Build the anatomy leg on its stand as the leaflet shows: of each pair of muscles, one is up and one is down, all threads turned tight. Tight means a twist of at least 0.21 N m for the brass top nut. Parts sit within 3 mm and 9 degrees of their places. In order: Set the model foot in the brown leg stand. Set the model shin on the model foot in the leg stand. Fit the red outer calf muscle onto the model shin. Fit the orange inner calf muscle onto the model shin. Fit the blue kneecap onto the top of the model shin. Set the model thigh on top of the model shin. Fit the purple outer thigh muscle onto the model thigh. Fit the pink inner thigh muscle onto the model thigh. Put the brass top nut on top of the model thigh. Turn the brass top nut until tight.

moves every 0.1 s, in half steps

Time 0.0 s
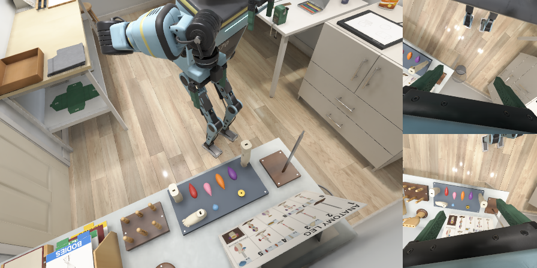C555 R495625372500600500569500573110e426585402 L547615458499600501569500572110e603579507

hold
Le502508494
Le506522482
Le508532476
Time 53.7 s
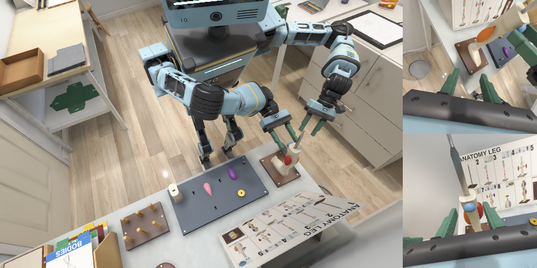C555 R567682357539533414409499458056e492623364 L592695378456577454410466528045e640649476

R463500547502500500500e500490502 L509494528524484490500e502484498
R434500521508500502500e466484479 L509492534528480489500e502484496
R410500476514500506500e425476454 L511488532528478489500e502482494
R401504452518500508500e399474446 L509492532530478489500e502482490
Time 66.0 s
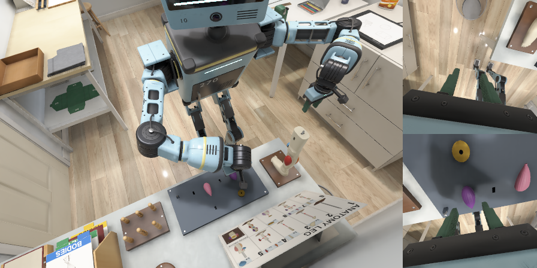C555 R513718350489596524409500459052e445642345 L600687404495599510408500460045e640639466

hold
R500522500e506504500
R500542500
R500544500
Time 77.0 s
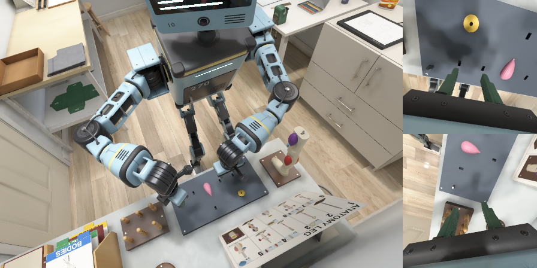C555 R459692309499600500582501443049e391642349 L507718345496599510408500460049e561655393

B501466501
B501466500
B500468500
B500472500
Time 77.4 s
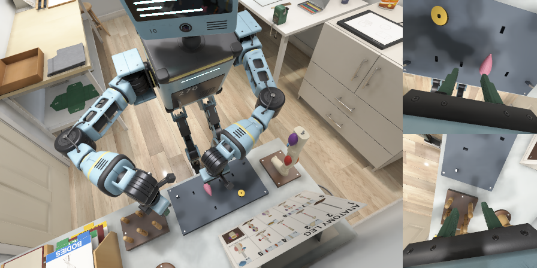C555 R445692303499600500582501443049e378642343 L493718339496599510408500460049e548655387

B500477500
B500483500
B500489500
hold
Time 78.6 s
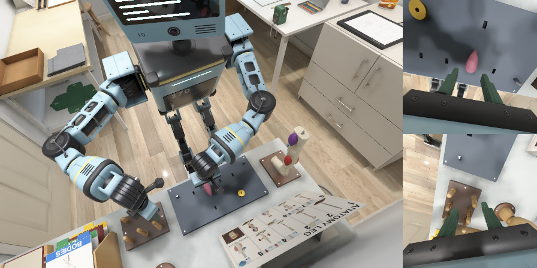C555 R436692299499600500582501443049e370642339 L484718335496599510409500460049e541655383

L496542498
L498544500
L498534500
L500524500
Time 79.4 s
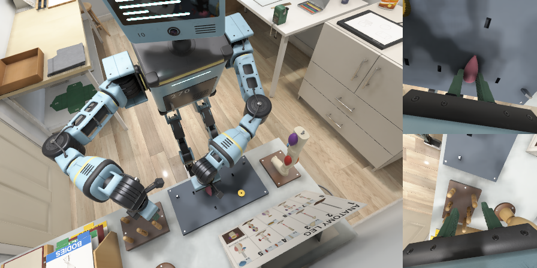C555 R436692299499600500582501443049e370642339 L484728335496599511408500460027e538661384

hold
hold
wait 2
L500482500
L498464502
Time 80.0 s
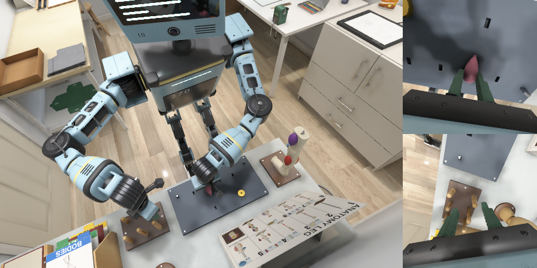C555 R436692299499600500582501443049e370642339 L484726335496599511409500460027e539660384

L494450514
L487448532
L477450550
L475456558
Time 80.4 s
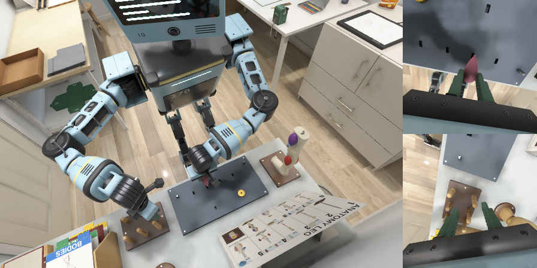C555 R436692299499600500582501443049e370642339 L480715343496599510408500460027e543655384

L481474540
L494490514
hold
hold
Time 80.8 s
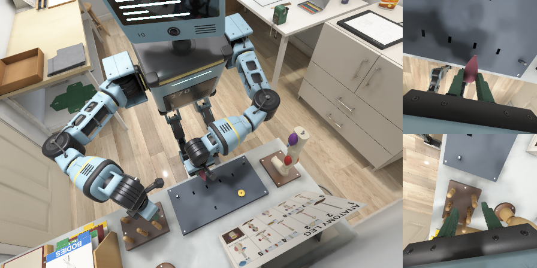C555 R436692299499600500582501443049e370642339 L479713346496599511408500460027e544654384

hold
B500503500
B501508500
B502514500
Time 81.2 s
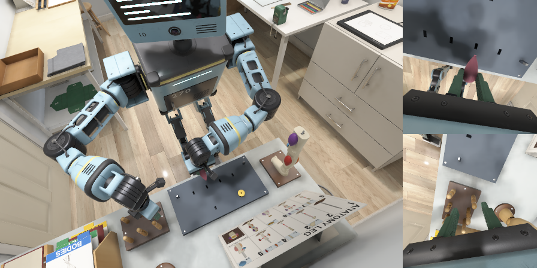C555 R437692300500600500582500443049e372642340 L480713346496599511408501460027e546654384

B503520500
B503525499
B504528499
B504531499
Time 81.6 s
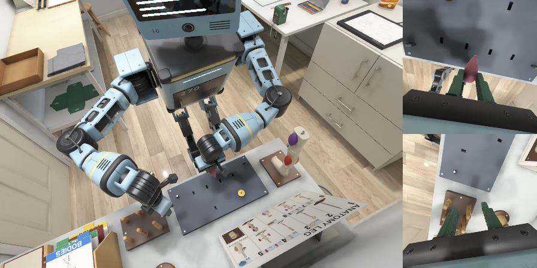C555 R449692303500600500582501443049e381642343 L491713350496599511408500460027e555654387

B504534500
B505536500
B505536499
B505536499
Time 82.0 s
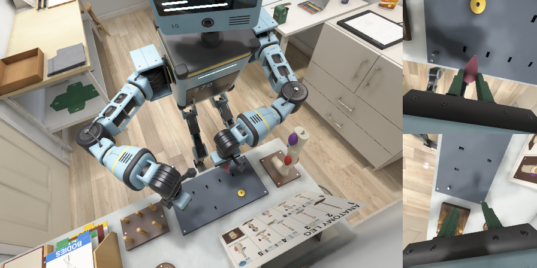C555 R464692307499600500582501443049e396642347 L506713354496599511408500460027e570654391

B504534499
B504531500
B504528500
B503524500
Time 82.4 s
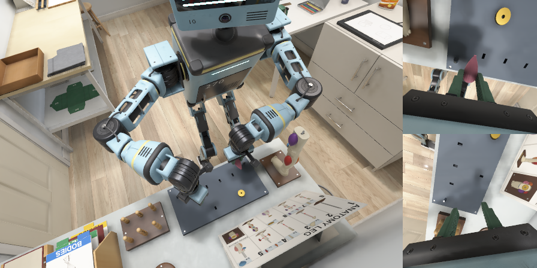C555 R476692311499600500582501443049e409642351 L519713358496599511408500460027e584654395

B503519499
B502514499
B501509500
hold
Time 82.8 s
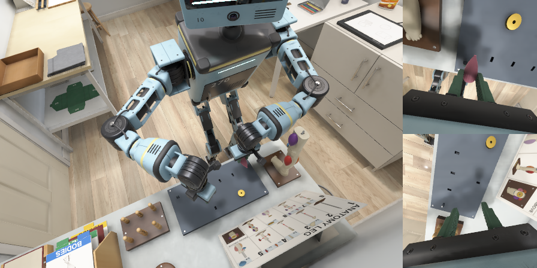C555 R482692312499600500582501443049e416642353 L525713359496599511408500460027e590654396

hold
hold
hold
hold
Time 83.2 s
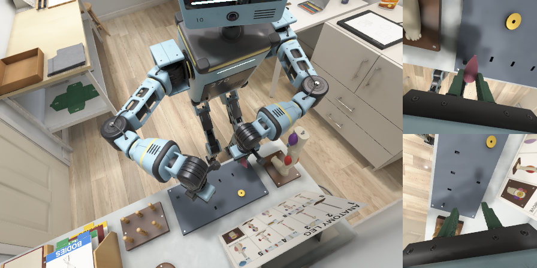C555 R481692312499600500582501442049e416642353 L524713359496599511408500460027e590654396

hold
hold
R502502500500498500500 L500494502498502500500
R516510504500486500500 L508468516490512506500
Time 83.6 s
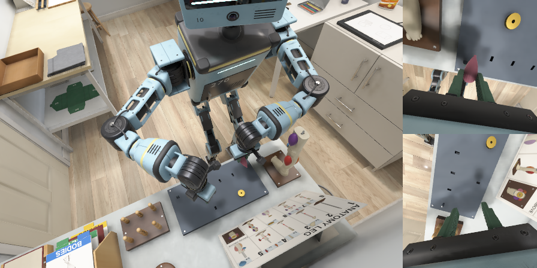C555 R482693312500600500583501444049e416642353 L524711360496599509408499462027e590654397

R530518511500472500500 L515438532482522510500
R538522515500466500500 L521424540480526512500
R536522513500466500500 L519424540480528512500
R536524513500464500500 L519426540480528512500
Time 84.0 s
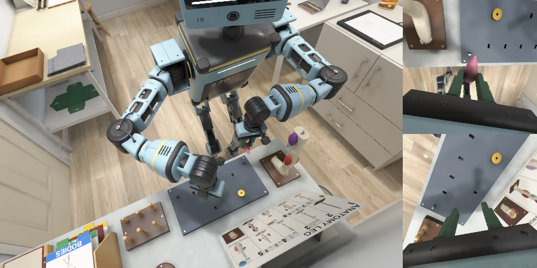C555 R489697315499600500593501463049e420644351 L528697367488599496403488479027e604648401

R536522513500464500500 L521428536480528512500
R536522513500464500500 L529434533480528514500
R536522513500466500500 L535444527478526514500
R536524513500466500500 L540452519478526514500
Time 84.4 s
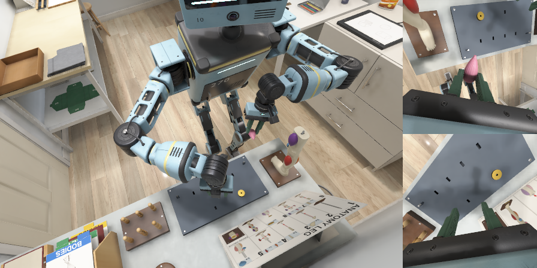C555 R497702318499600500600501493049e426646349 L535682374475595482403476505027e618643408

R536522511500466500500 L546458515478526514500
R536522511500466500500 L552464511478526516500
R538522513500466500500 L556470507478524518500
R536524513500466500500 L558476501478524516500
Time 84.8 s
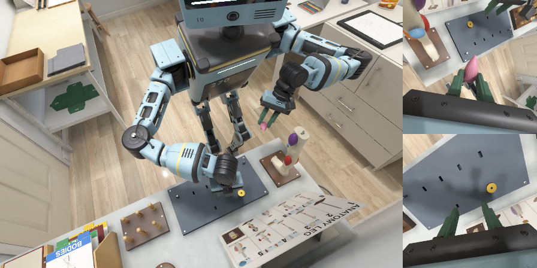C555 R505707321499600500598501519049e432649347 L547674377460587472410467528027e634646422

R536524513500464498500 L560480499476524516500
R536522513500464498500 L558484497476522516500
R536522513500466500500 L556486495474522515500
R536522513500466500500e536502493 L550488493474522515500
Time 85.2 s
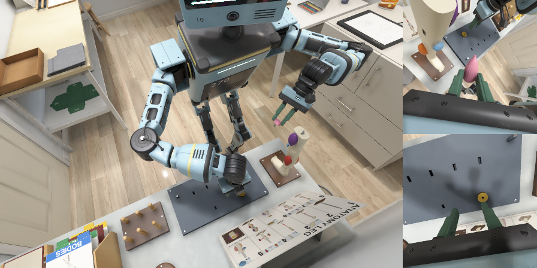C555 R512712323500600500591500541049e438651346 L558671376447577465419465547027e645651440

R536522513500466500500 L546492491474520517500
R536522511500466500500 L542494489472518517500
R534522513500468500500 L538496487470518515500
R522512508500480500500 L534498485470518515500
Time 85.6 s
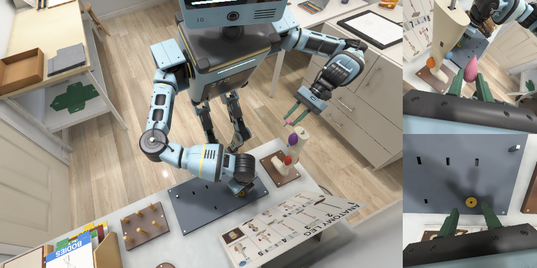C555 R521717326500600500576500564049e445652345 L568669373431559459433468567027e649657454

R506504502 L530502485470516515500
L526502483470516515500
L524504482470516515500
L522506482468514515500
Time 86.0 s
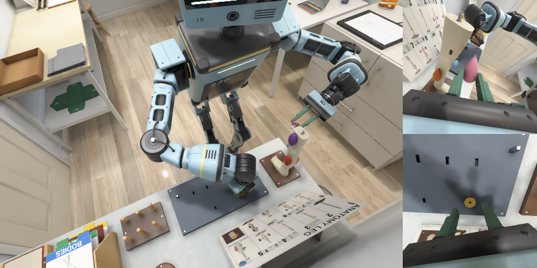C555 R521717326500600500576500565049e446653345 L574670370420541456445478580027e649664461

L520506482468514515500
L520506482470514515500
L522506482470514517500e480544498
L522506482468514517500
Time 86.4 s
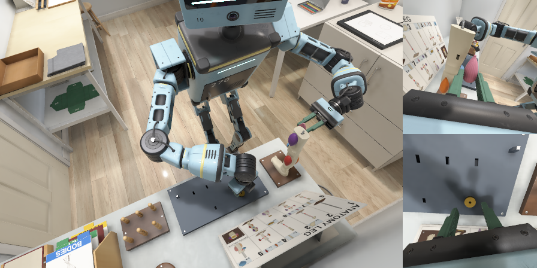C555 R521717326500600500576500565049e446653345 L579671366411520458456491589027e645674463

L520504484470512515500
L512504490482508510500
hold
hold
